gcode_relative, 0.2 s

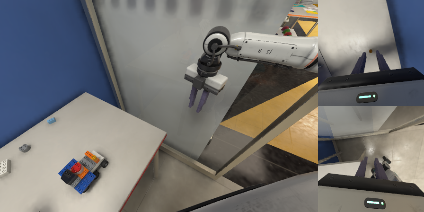R 449 -260 178, 0 1 -100, -87 -50 0, 28. L 249 799 62, -6 9 -99, 83 56 0, 38. Base. Head -15 47. Camera 147 -20 562, 66 -18 -73, -26 -97 0

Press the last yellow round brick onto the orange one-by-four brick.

T2 G91 G1 X-0.9 Y-0.1 Z-2.9
